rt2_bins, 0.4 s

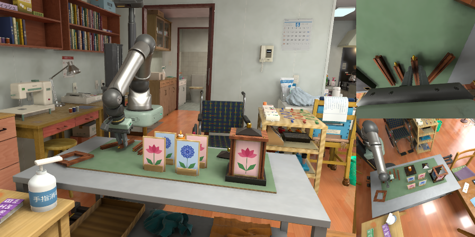R 155 -488 39, 2 37 -93, -100 4 0, 15. Base. Camera 660 -1552 395, -23 95 -20, 97 24 2

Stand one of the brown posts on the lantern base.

0 159 113 169 77 130 128 254 128 128 128
